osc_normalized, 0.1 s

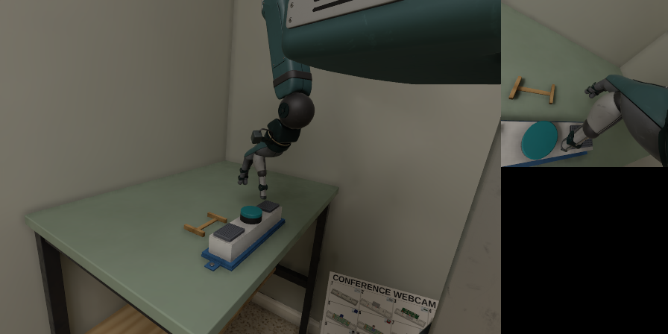R 407 20 906, -2 7 -100, 99 -10 -2, 96, tips 15 -12 123, 21 106 124, 4 107 125. Base. Camera -107 387 1133, 79 -55 -26, -55 -83 8

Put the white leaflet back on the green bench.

[0.045, -0.136, -0.001, -0.012, 0.037, -0.063, -0.99, 0.000, 0.032, 0.003, 0.000, -0.016, 0.003, 0.000, -0.020, 0.001, 0.000, 0.000, 0.000]
